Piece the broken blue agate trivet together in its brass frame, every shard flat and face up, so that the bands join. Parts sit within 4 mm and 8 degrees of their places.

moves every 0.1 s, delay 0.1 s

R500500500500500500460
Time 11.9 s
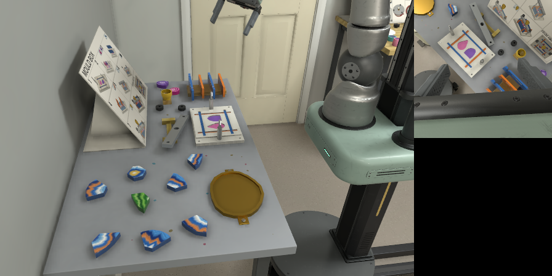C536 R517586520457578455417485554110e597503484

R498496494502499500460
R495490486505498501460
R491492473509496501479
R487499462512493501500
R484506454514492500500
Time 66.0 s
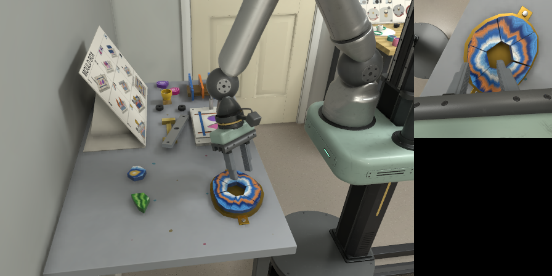C536 R523646416522593471426496433043e555518462

R442490509507499519500
R438493509508499516500
R437496509508498512500
R437500509508497507500
R437504510508497503500
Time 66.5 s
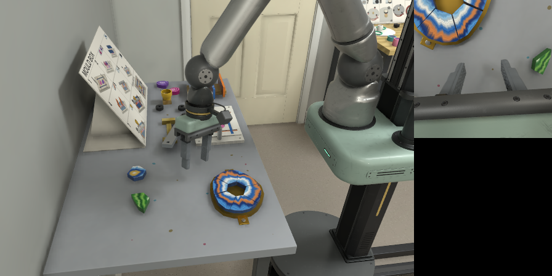C536 R490640420490598484432482429057e555519456

R439507510508497498500
R445508508508497494500
R455510507506498493500
R468512505504499494500
R481509503503499496500
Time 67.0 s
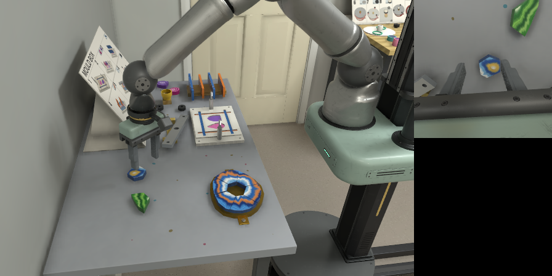C536 R459644425496600498435496424057e535539449

R493504501
hold
hold
hold
R500506500
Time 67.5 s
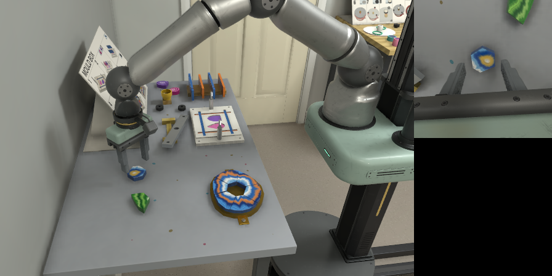C536 R454646426500600500436500423057e531545448

R500511500500501500500
R500513500
R500511500
R500508500
R500504500
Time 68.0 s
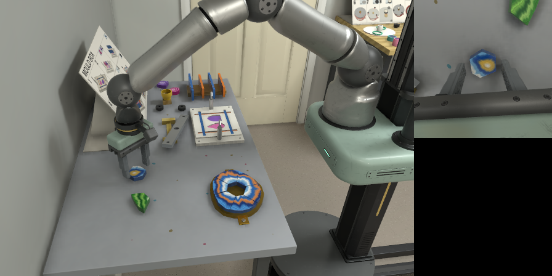C536 R454651426500600500435500424057e529547448

hold
R500500500500500500481
hold
hold
hold
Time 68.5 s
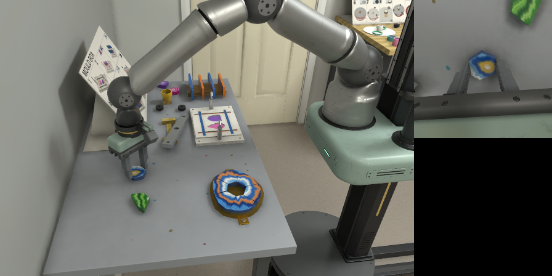C536 R454652426500600500435500424042e529548448

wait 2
R500490500
R501481500500499500500
R507481499500491500500
R513487496500481500500
R521490494500470500500
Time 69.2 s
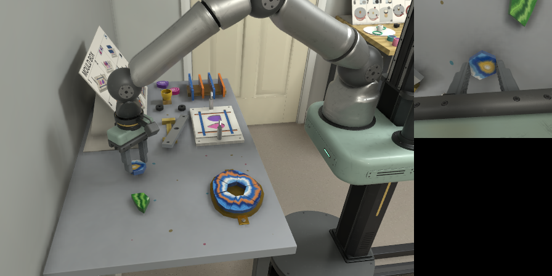C536 R455646425500600500440500420042e531544449

R528492492500462500500
R531493492500459499500
R530495491500458499500
R530497492500457500500
R530497491500457500500
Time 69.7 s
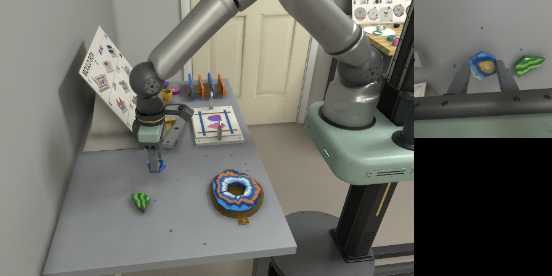C536 R470642421500600500506500400042e538534453

R530497492500458500500e509488513
R530499492500458499500
R530499492500458499500
R530500491500458500500
R530501491500458500500
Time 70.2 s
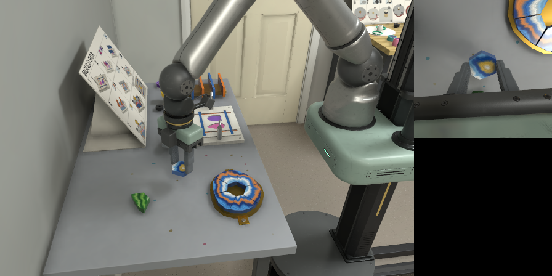C536 R487641417500600500577500436042e544527459

R530501492500457500500
R530502492500458500500
R530502492500458500500
R530503491500458499500
R530505491500459499500
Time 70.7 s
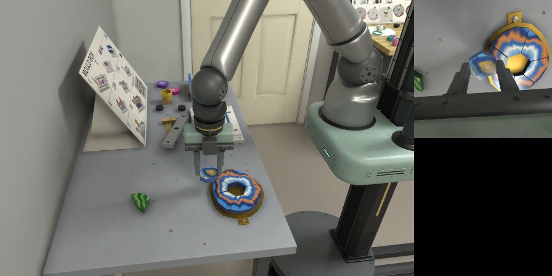C536 R503642412499600500599501513042e548523463

R527506492500461500500
R524507494500466500500
R519508495500475500500
R512508496500483500500
R506504498500491500500
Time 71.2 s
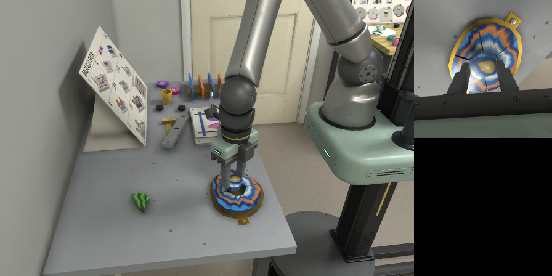C536 R517645408500600500569500572042e548522465

hold
hold
hold
R500501500
R501502500500501500500
R501503500
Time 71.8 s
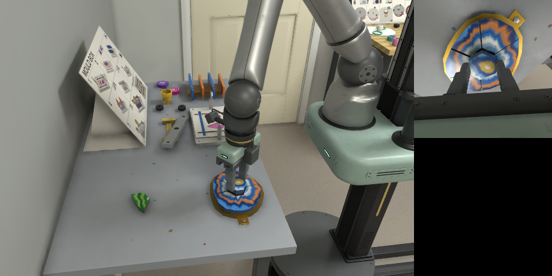C536 R519647408500600500563500577042e548523464

R500504500
R500505500
R500506500
R500506500
R500505500
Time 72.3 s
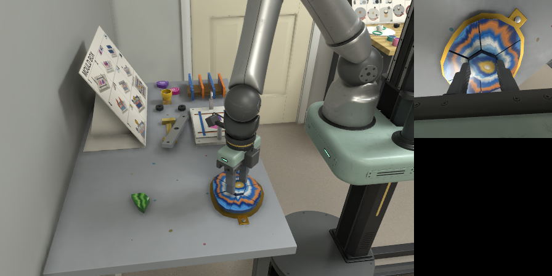C536 R519649408500600500564500577042e546524463

hold
hold
hold
R499500500500500500510
R499500500500500500504
hold
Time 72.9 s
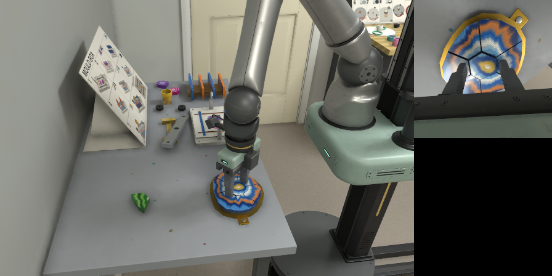C536 R519650408500600500564500577052e546525463

hold
R500497500
R501492500
R502484501499500501500
R504471504496500506500
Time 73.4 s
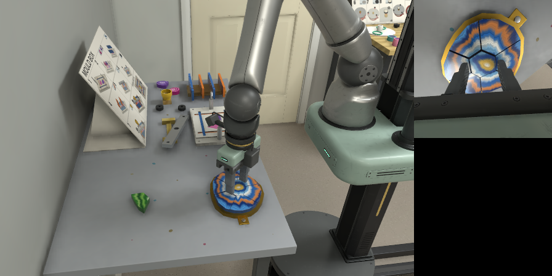C536 R519648408500600500564501577046e547524463

R506462505493500509540
R508462505493500509540
R505472504495500507540
R503486502497500504524
hold
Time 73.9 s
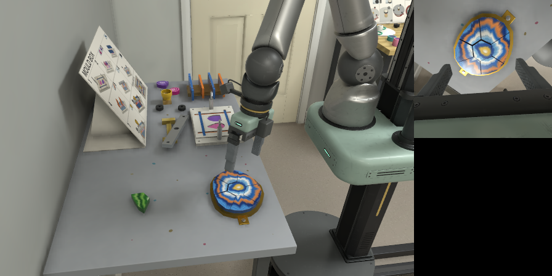C536 R522631410485598489563518576110e567511470

hold
hold
hold
hold
hold
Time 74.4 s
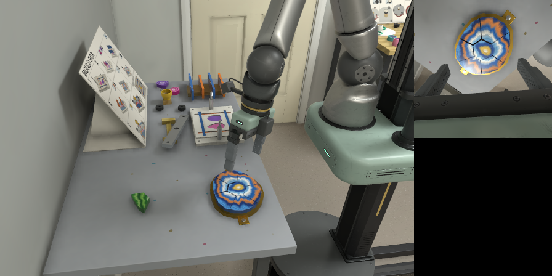C536 R522631410485598489563518576110e568510471

hold
hold
hold
hold
hold
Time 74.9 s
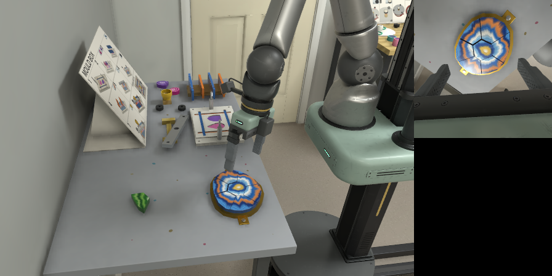C536 R522631410485598489563518576110e568510471

done
